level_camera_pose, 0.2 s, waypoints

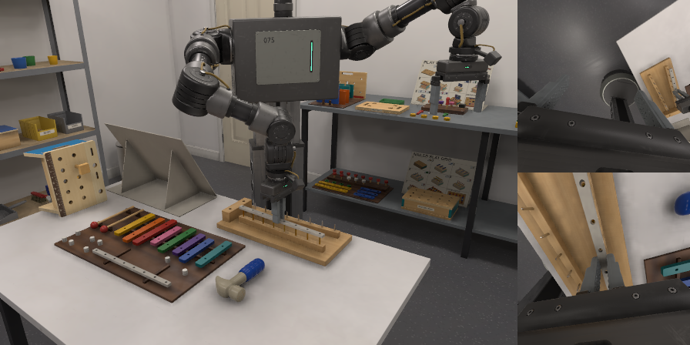R 44 564 1090, -1 100 0, -63 0 -77, 13. L 498 243 1049, 0 100 0, -99 0 -14, 110. Base. Camera 643, -1 36 93, 100 3 0
R511641523499600500437500423013 L625561512500600500401500486110 B500500500

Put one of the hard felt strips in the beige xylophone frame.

R511643523499600500437500423000
